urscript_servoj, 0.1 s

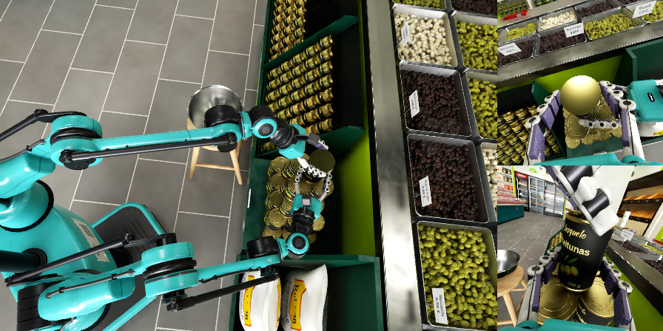R joints 26 62 139 84 58 93, 814 -316 868, 84 53 -9, 53 -85 0, 70. L joints -28 61 96 24 44 148, 814 -312 947, 51 -58 -63, -75 -66 0, 75. Torso joints 26. Camera 390 -405 1759, 27 25 -93, 77 -63 6
servoj([0.4475, 1.0790, 2.4180, 1.4693, 1.0124, 1.6181]) # right
rq_move(101) # right
servoj([-0.4806, 1.0611, 1.6717, 0.4207, 0.7632, 2.5838]) # left
rq_move(91) # left
set_torso([0.026])

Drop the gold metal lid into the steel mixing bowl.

servoj([0.4478, 1.0787, 2.4185, 1.4689, 1.0130, 1.6195]) # right
rq_move(111) # right
servoj([-0.4757, 1.0194, 1.6501, 0.4256, 0.7645, 2.5772]) # left
rq_move(103) # left
